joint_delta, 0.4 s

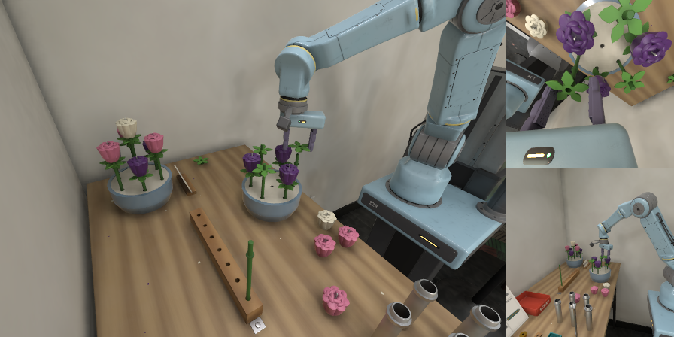R joints -15 26 -50 104 6 72 63, 495 -161 200, 3 4 -100, 79 -61 0, 51. Torso joints 503. Base. Camera 870 260 482, -45 -71 -54, -85 52 3

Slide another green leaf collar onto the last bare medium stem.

R507509505503512489495495 B500500500
